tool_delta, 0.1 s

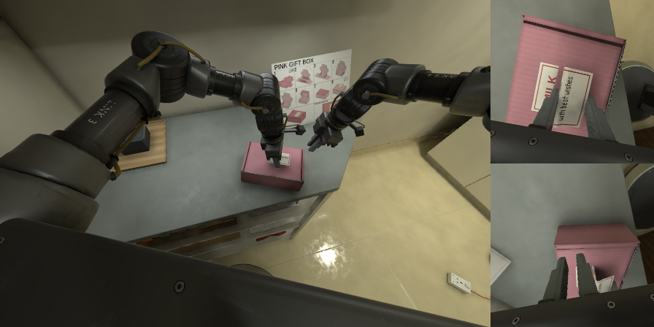R 246 512 447, -27 96 7, -2 7 -100, 14. L 123 547 409, 26 97 -1, -19 4 -98, 36. Base. Head 11 54. Camera 653, 0 81 58, 100 0 0

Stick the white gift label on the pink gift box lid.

R500500500 L500500501499500500491 B500500500 E499500
